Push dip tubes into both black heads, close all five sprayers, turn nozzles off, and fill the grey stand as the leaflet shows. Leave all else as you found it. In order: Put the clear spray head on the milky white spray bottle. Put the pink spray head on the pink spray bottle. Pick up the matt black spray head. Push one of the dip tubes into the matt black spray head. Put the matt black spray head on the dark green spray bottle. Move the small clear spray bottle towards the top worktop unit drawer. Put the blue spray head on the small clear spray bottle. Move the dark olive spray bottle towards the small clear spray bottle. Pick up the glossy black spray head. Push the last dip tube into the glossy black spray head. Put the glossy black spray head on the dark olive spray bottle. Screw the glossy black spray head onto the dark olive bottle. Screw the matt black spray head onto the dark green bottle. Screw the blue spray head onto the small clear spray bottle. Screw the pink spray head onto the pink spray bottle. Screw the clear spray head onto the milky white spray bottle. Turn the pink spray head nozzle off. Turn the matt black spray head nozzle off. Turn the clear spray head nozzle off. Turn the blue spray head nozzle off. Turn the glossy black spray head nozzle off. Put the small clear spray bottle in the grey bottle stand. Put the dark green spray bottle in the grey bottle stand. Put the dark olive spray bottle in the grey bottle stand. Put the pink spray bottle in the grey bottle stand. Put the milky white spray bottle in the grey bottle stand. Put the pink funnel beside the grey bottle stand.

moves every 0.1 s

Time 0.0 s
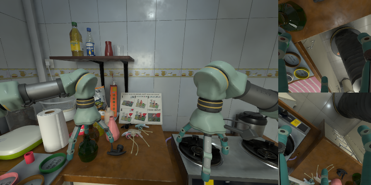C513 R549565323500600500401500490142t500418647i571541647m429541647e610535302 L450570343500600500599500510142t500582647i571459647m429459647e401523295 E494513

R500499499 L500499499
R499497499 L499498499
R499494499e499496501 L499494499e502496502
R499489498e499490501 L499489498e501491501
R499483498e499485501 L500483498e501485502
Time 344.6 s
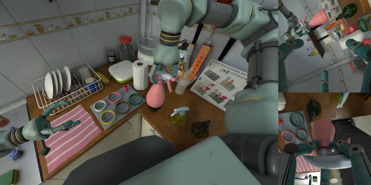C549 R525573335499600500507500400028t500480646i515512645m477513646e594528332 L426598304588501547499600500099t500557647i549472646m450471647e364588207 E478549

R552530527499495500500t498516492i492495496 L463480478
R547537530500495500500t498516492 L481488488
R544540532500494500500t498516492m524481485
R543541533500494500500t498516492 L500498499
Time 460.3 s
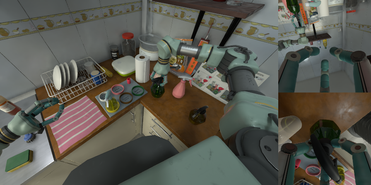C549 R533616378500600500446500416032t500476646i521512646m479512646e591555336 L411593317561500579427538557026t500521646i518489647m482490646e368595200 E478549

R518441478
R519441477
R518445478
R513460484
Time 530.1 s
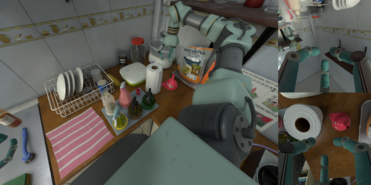C549 R547594408500600500600500496044t500470647i526515646m474515647e584540349 L386593280528500596411538526026t500521646i518489647m482490646e388595155 E456549

R540549517
R541549518501502500500
R541549517501502500500
R541549517501502500500
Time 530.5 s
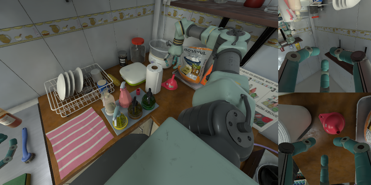C549 R560612415500600499600500493044t500470647i526515646m474515647e585546349 L386593280528500596411538526026t500521646i518489647m482490646e388595155 E456549

R538546516501502500500
R527532511
R514516506
hold
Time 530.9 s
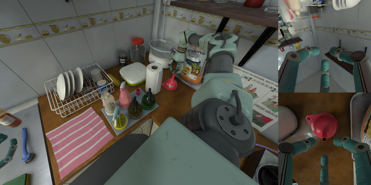C549 R570624419500600499600500491044t500470647i526515646m474515647e581550351 L386593280528500596411538526026t500521646i518489647m482490646e388595155 E456549

hold
hold
hold
R500498498
R500500498
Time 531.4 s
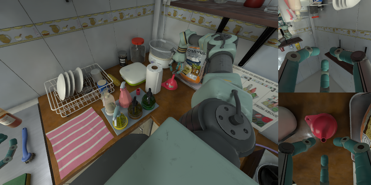C549 R571625420500600500600500491044t500470647i526515646m474515647e581550352 L386593280528500596411538526026t500521646i518489647m482490646e388595155 E456549

R499511497500499500500
R498522496499497501500
R498529496
R498530497
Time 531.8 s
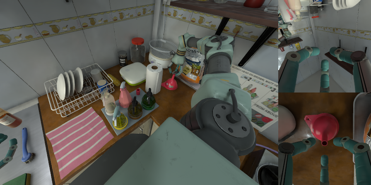C549 R570631419499600499600501494044t500470647i526515646m474515647e579552352 L386593280528500596411538526026t500521646i518489647m482490646e388595155 E456549

R500525498
R500518498
R500510498
hold
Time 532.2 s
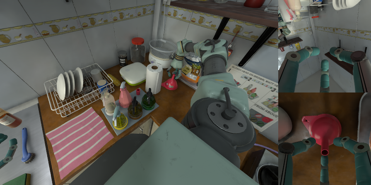C549 R570639419499600499600501494044t500470647i526515646m474515647e577556353 L386593280528500596411538526026t500521646i518489647m482490646e388595155 E456549

R500500498
hold
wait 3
R499497498
R498497497
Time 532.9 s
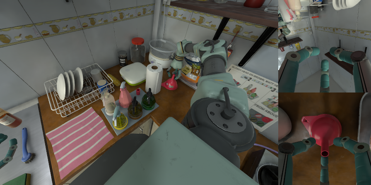C549 R570639419499600499600501494044t500470647i526515646m474515647e577556353 L386593280528500596411538526026t500521646i518489647m482490646e388595155 E456549

hold
hold
hold
Rt500503500i498499500m502499500
Rt500506500i496498500m505497500
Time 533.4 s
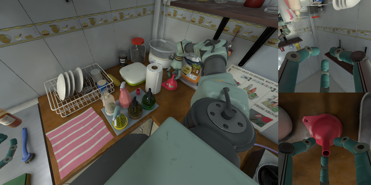C549 R569639419499600499600501494044t500470647i526515646m474515647e577556353 L386593280528500596411538526026t500521646i518489647m482490646e388595155 E456549

hold
Rt500506500i496498500m505497500
Rt500506500i496498500m505497500
Rt500505500i496498500m505497500
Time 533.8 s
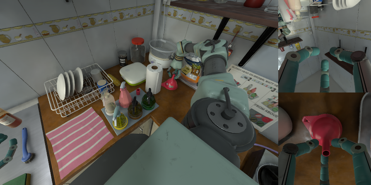C549 R570639419499600499600501494032t500477647i522513646m479512647e577556353 L386593280528500596411538526026t500521646i518489647m482490646e388595155 E456549

Rt500506500i496498500m505497500
Rt500505500i496497500m505497500
Rt500506500i496497500m505497500
Rt500506500i496497500m505497500
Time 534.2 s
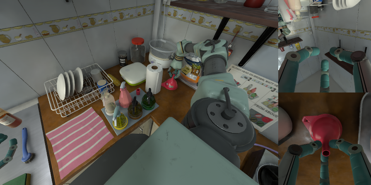C549 R570639419499600499600501494017t500485647i516509647m486508647e577556353 L386593280528500596411538526026t500521646i518489647m482490646e388595155 E456549

Rt500506500i496498500m505497500
Rt500502499i497499499m503498498
Rt500510494i487493492m513492491
Rt500517489i478487485m522487484
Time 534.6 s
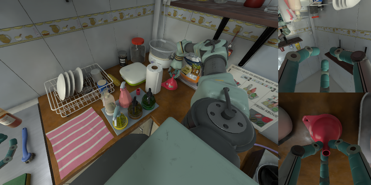C549 R570639419499600499600501494012t500488647i515508647m488506647e577556353 L386593280528500596411538526026t500521646i518489647m482490646e388595155 E456549

Rt500520487i474485481m526486480
Rt500519488i475485482m526487482
Rt500518489m526488482
hold
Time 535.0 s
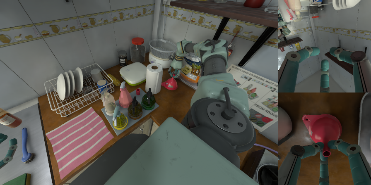C549 R570639419499600499600501494010t500490645i514508646m489505646e577556353 L386593280528500596411538526026t500521646i518489647m482490646e388595155 E456549

Ri474485482
hold
hold
R500484498 L495497493
R500471497 L490494488
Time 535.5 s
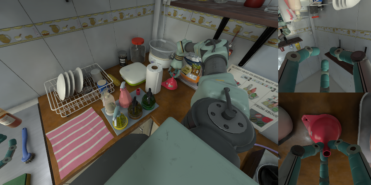C549 R570637419499600499600501494010t500490645i514508646m489505646e578555353 L385593279528500596411538526026t500521646i518489647m482490646e388594154 E456549

R498459490496498498500m526489482 L486492484
R494455481491497497500 L486492483
R490454469484494494500 L485492483
R486455458478493493500 L484492483
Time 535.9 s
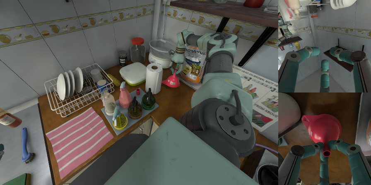C549 R568623412503599488600496498010t500490645i514508646m489505646e580550352 L380590274528500596411538526026t500521646i518489647m482490646e389592152 E456549

R483456452474492492500e488487506 L485492483
R482457448472491492500 L485493483
R481458447471492492500 L485492484
R480458448473492493500m526490483 L486492483
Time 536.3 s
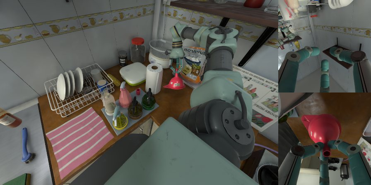C549 R562609395515590459599489511010t500490645i514508646m489505646e578545353 L375588269528500596411538526026t500521646i518489647m482490646e389589149 E456549

R473458451483496496500 L485492483
R465459454494499499500 L485492483
R458461456505502501500 L485492483
R455462458512504503500 L486491483
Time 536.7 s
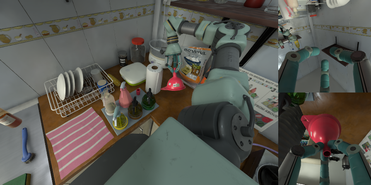C549 R553597381517587453598488513010t500490645i514508646m489506646e582540350 L371586264528500596411538526026t500521646i518489647m482490646e390586146 E456549

R453462459516505504500 L486492483
R452463461518505504500 L486492484
R452463461518505504500 L485492484
R452464461517506505500 L485493484
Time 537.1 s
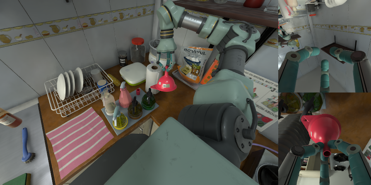C549 R534584368511596473599490505010t500490645i514507646m489506646e587541347 L365583259528500596411538526026t500521646i518489647m482490646e389583145 E456549

R452464461517506506500 L485493484
R452464461517506506500 L486492484
R452464461517506506500t500517490i473487482m526490483 L486491483
R455466463516505506500e474473509 L487492484
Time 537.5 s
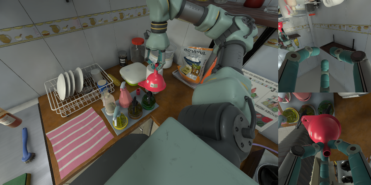C549 R517572356504600493600496497010t500490645i514508646m489506646e583536349 L360581253528500596411538526026t500521646i518489647m482490646e389581143 E456549

R468476473511504505500 L491494488
hold
hold
L502498500
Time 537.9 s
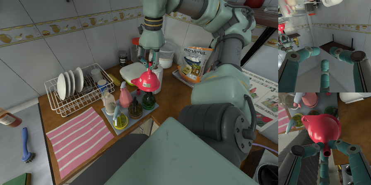C549 R511568351500600501600500494010t500491645i514508646m489506646e578530351 L358580251528500596411538526026t500521646i518489647m482490646e389579143 E456549

R502499500
hold
hold
Ri473486481m527491482
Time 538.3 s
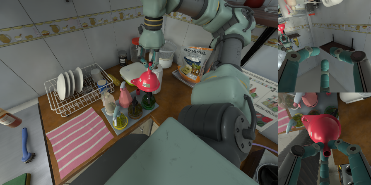C549 R511568351500600500600500494010t500491645i514508646m489506646e578530351 L358580251528500596411538526026t500521646i518489647m482490646e389579143 E456549

R501499500 L502499499
hold
hold
hold
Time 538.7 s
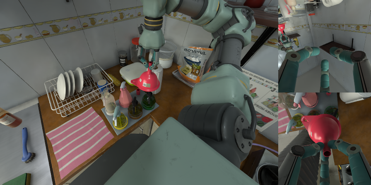C549 R511568351500600500600500494010t500491645i514508646m489507646e578530351 L358580252528500596411538526026t500521646i518489647m482490646e389579143 E456549

hold
hold
hold
B500500495
B500500487
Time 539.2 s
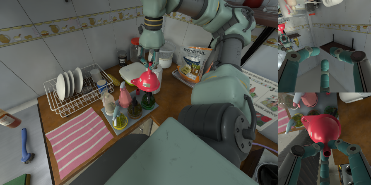C549 R511568351500600500600500494010t500491645i514508646m489507646e578530351 L358580252528500596411538526026t500521646i518489647m482490646e390579142 E456549

B500500477
Rt501516491i472487481 B500500468
B500500459
B500500451
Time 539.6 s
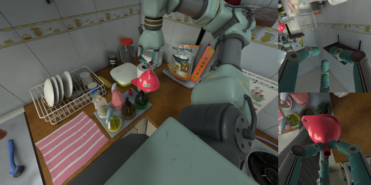C549 R511568351500600500600500494010t500491645i514508646m489507646e576530352 L358580252528500596411538526026t500521646i518489647m482490646e391579141 E456549

B500500444
B500500437
L502499499 B500500431
B500500426
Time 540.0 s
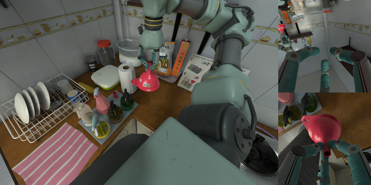C549 R511568351500600500600500494010t500491645i514508646m489507646e575530353 L358580252528500596411538526026t500521646i518489647m482490646e392579140 E456549

B500500422
B500500420
B500500418
B500500418
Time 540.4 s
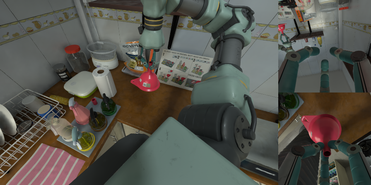C549 R511568351500600500600500494010t500491645i514508646m489507646e574530353 L358580252528500596411538526026t500521646i518489647m482490646e392579139 E456549

B500500419
B500500421
Ri472487480 B500500423
B500500427
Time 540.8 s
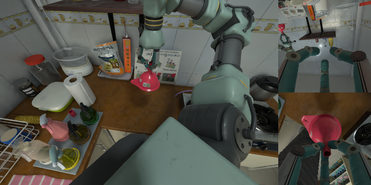C549 R511568351500600500600500494010t500491645i514508646m489507646e575530353 L358580252528500596411538526026t500521646i518489647m482490646e392579140 E456549

B500500433
Rt501515492 B500500439
B500500446
B500500454
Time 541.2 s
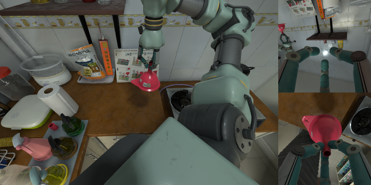C549 R511568351500600500600500494010t500491646i514508646m489507646e576530352 L358580252528500596411538526026t500521646i518489647m482490646e391579141 E456549

B500500463
B500500471
B500500480
B500500490
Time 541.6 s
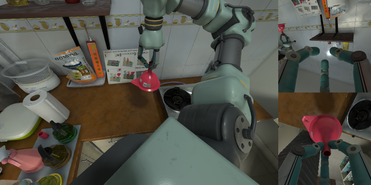C549 R511568351500600500600500494010t500491646i514508646m489507646e578530351 L358580252528500596411538526026t500521646i518489647m482490646e389579142 E456549

R501499499
hold
hold
hold
hold
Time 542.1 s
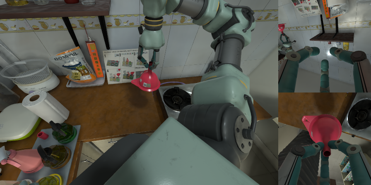C549 R511568351500600500600500494010t500491646i514508646m489507646e578530351 L358580252528500596411538526026t500521646i518489647m482490646e389579143 E456549

E509500
Rt501515491i471486479m527491483 E533500
E566500
E600500
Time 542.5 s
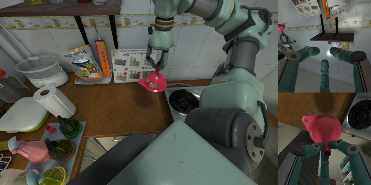C549 R520568350500600500599500487010t500491646i514508646m489507646e586530345 L360580262535500594413538532026t500521646i518489647m482490646e383579151 E460549

E624500
E635500
E631500
Rt501514492 E611500
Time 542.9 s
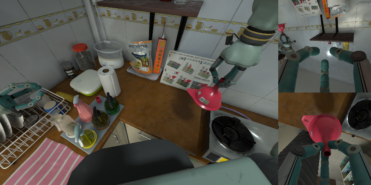C549 R582568319500600500575500434010t500491645i514508646m489507646e634530278 L400580334581500559446538575026t500521646i518489647m482490646e358579229 E494549

E579500
hold
hold
hold
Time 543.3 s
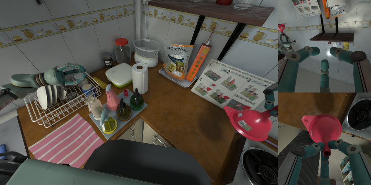C549 R602568294500600500555500417010t500491646i514508646m489507646e642530240 L430580357594500535468538587026t500521646i518489647m482490646e362579266 E509549

hold
hold
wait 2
R494499502501500505500 L509498496t500508500i507496500m493496500
R488500506502500510500 L517497493t500516500i515492500m486491500
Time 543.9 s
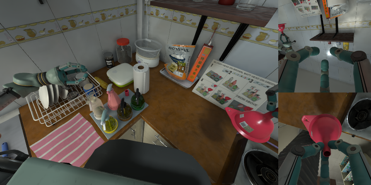C549 R602568294499600500555501416010t500491646i514508646m489507646e642531239 L432580357594500534468538587029t500523646i519489647m480489646e362579267 E510549

R484500509503500514500t501511494i473488482m525493485 L524496491t500523500i521488500m480488500
R483500510503500516500t501507496i477491485m521496489 L526495490t500525500i523487500m477486500
R483500510503500516500t501507496 L527496490t500526500i524486500m476486500
R483501510503500516500t501508496i475489483 L526496490t500525500i524486500m476486500
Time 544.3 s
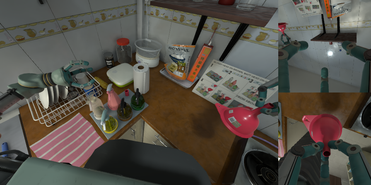C549 R596568297483598503554512417011t500490646i514508646m489507646e642534240 L440579354594500534468538587089t500553647i545474647m455474647e362580267 E510549

R482501510503500516500t501508496 L526496490t500525500i523487499m478487499
R482501510503500516500 L526496491t500514500
R482501510503500516500 L526496491t500508499
R482500511503500516500 L525496491501501500500t500504500
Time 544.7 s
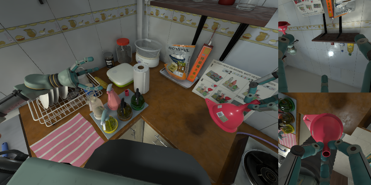C549 R589569301465593506550524417011t500490646i514508645m489507646e643537240 L449579352594500534468538587137t500576647i567461646m434462646e363580268 E510549

R482501510503500516500 L525496490502503501500
R482501510503500516500 L526496491504505501500t500500501m499500500
R482501510503500516500 L526495491505506501500t500499500
R482501511503501516500 L526496491505506501500
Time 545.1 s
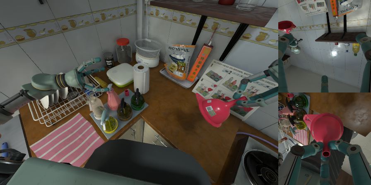C549 R583569305450586508546534418011t500490646i514508645m489507646e643540240 L457578349595500531471535589140t500579647i567461646m433461646e364582271 E510549

R482501510503501516500 L525496491505507502500
R482501510503500516500 L525496491505507502500
R482501510503500516500 L525496492506507502500
R481501510503500516500 L526496491506507501500
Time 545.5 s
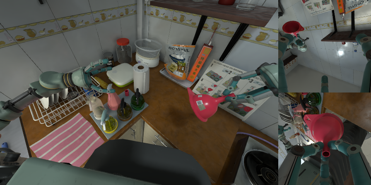C549 R576570309434574511537546419011t500490646i514508645m489507646e643543240 L466577346597500522479528593140t500578647i567461646m432461646e367585277 E510549

R481501510503500516500 L526496491506508501500
R481501510503500516500 L525496491506508501500
R482502510503500516500 L525496492506508501500
R481502510503501516500 L525496492506507501500
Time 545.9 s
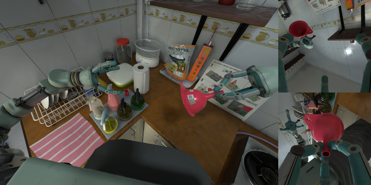C549 R569570313421560513528554421011t500490646i514508645m489507646e643547242 L475576344599500513487522597140t500578647i567461646m432461646e371588283 E510549

R481502510503501515500 L526496491506507501500
R481501510503500515500t501509496i476490485m522495488 L526496491506507501500
R481501511503500516500e497509511 L525496492506508500500
R481502511503500516500 L525496492506508500500
